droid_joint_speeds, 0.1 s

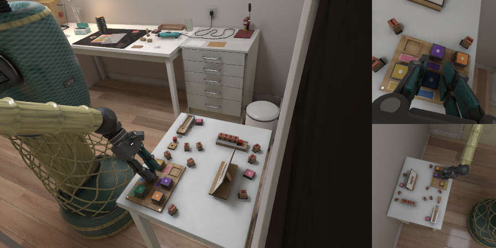R joints 122 41 36 134 43 57 112, 644 -193 827, 57 -4 -82, -6 -100 0, 31. Torso joints 586. Base. Camera 991 -582 1427, -33 70 -64, 93 35 -10

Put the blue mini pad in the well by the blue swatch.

[-0.08, 0.00, 0.00, -0.02, -0.08, 0.01, 0.04, 0.83, 0.000, 0.000, 0.000, 0.00]
